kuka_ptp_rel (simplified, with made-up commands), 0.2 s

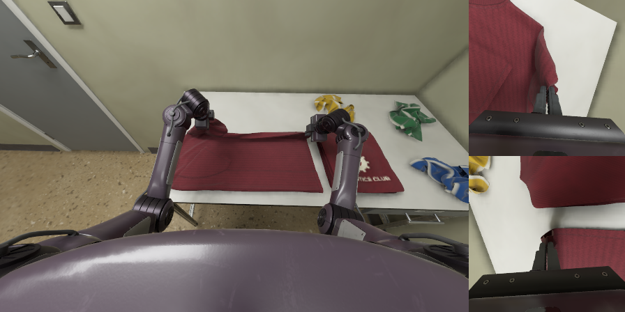R joints 21 11 19 82 -48 -73 -60, 625 -357 871, 48 0 -88, -88 2 -48, 2. L joints 26 1 -10 90 -35 -88 -45, 630 123 940, 47 0 -88, 88 -1 47, 3. Torso joints 755. Base. Head 0 57. Camera 125 -1 1452, 54 0 -84, 0 -100 0

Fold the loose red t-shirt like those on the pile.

R: PTP_REL {A1 0.58, A2 0.41, A3 -0.62, A4 -0.98, A5 0.59, A6 0.42, A7 -0.13}
R: GRIP(0.4)
L: PTP_REL {A1 0.63, A2 0.09, A3 -0.11, A4 -0.91, A5 0.13, A6 0.36, A7 -0.04}
L: GRIP(0.8)
SET_base({forward -3.5, left 0.0, turn_left 0.06})
